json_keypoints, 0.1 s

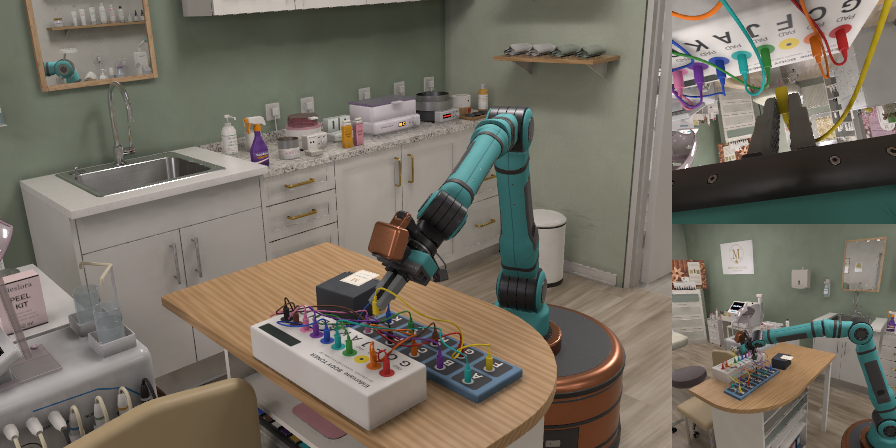R 968 221 170, 81 -7 -58, 9 100 -1, 11. Base. Camera 1858 1048 740, -65 -69 -32, -71 70 -6
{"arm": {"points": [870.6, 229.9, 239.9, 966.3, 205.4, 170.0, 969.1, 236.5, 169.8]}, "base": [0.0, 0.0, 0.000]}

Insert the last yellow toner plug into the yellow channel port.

{"arm": {"points": [880.7, 232.0, 239.4, 976.8, 213.1, 169.5, 978.6, 233.0, 169.4]}, "base": [-0.1, 0.1, 0.000]}
